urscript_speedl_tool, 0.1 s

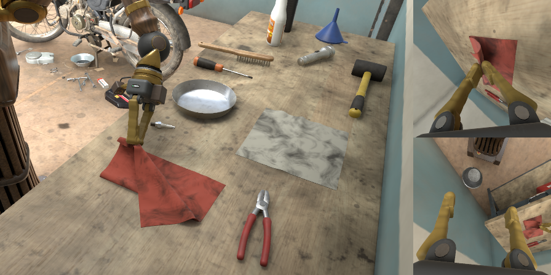R -574 294 603, 0 100 0, 94 0 34, 100. L -114 482 599, -12 70 -71, 31 70 64, 1. Camera 543, 5 61 79, 100 -8 0

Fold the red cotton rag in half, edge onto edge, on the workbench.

speedl(in_tool([0.000, 0.000, 0.000, 0.00, 0.00, 0.00]), a=5) # right
rq_move(0) # right
speedl(in_tool([0.000, 0.000, 0.000, 0.00, 0.00, 0.00]), a=5) # left
rq_move(255) # left
